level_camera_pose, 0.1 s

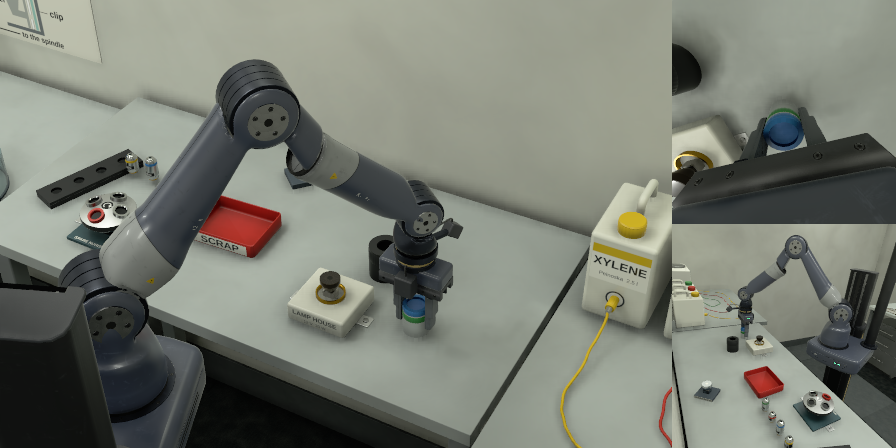R 89 1269 1350, 1 100 0, 86 -1 -52, 42. Base. Camera 2150, -2 62 78, 100 3 0
R522817587501600500586499448042 B500500500

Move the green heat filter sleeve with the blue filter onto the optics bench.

R522817587501600500586500449058
